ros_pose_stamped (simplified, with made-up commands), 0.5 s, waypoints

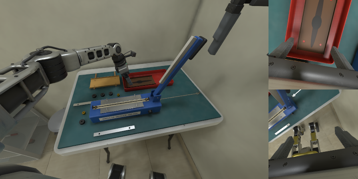R 358 -184 397, 0 0 -100, 0 -100 0, 110. L 612 125 67, 12 -32 -94, -94 -34 0, 99. Base. Head 9 47. Camera 119 13 494, 68 11 -73, 16 -99 0
right_pose: {position: {x: 0.3582, y: -0.1841, z: 0.3970}, orientation: {x: 1.000, y: 0.000, z: 0.000, w: 0.000}}
right_gripper: {position: 0.1100}
left_pose: {position: {x: 0.6123, y: 0.1248, z: 0.0666}, orientation: {x: 0.807, y: -0.565, z: 0.144, w: 0.099}}
left_gripper: {position: 0.0992}
base: {forward: 0.0000, left: 0.0000, turn_left: 0.000}
head: {pan: 0.159, tilt: 0.818}

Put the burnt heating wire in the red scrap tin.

right_pose: {position: {x: 0.3584, y: -0.1841, z: 0.3969}, orientation: {x: 1.000, y: 0.000, z: 0.000, w: 0.000}}
left_pose: {position: {x: 0.5833, y: 0.1385, z: 0.0982}, orientation: {x: 0.805, y: -0.566, z: 0.145, w: 0.101}}
left_gripper: {position: 0.0600}
base: {forward: 0.0000, left: 0.0001, turn_left: 0.000}
head: {pan: 0.157, tilt: 0.816}
